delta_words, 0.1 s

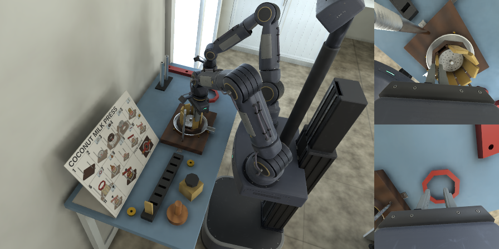R 171 937 1211, 0 100 0, 56 0 83, 34. L 103 881 903, 0 100 -1, -44 1 90, 7. Base. Camera 1005, 5 72 70, 100 -7 0

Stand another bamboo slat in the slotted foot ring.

R right 0 open 1 L down 1 tipaway 0 open 15 B500500500
